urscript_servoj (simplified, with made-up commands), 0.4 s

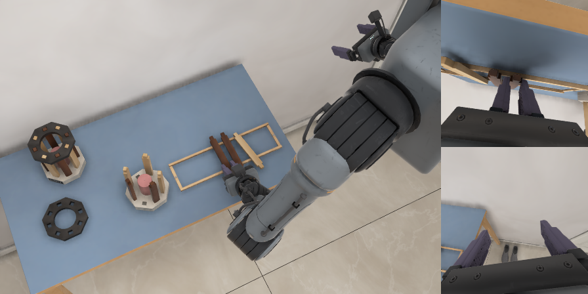R joints -49 -8 -1 129 9 -28 163, 317 -263 287, 77 -14 -62, -6 -99 15, 94. L joints 8 31 -87 64 38 -10 56, 350 187 29, 74 -25 -62, 31 95 0, 20. Torso joints 683. Base. Camera -79 687 1493, 30 -33 -90, -70 -71 2
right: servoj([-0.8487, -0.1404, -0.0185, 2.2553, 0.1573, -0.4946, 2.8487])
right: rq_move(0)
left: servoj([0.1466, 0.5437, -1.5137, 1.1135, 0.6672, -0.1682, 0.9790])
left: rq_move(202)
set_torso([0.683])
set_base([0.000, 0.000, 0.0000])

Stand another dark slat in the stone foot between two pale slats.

left: servoj([0.1545, 0.6069, -1.5165, 1.2391, 0.6677, -0.2287, 0.9263])
left: rq_move(255)
set_base([0.000, 0.000, -0.0005])
